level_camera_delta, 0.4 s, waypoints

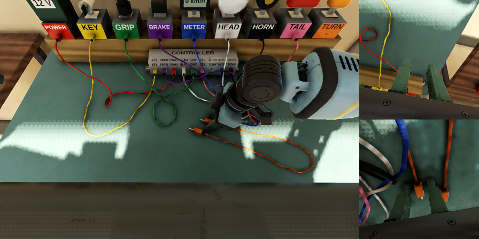R 98 445 248, -29 95 8, -26 0 -97, 27. L -401 260 249, 1 95 31, -100 1 2, 27. Base. Head 0 60. Camera 460, 0 87 50, 100 0 0

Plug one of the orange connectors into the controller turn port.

R500502500500500500473 L500500500 B500500500
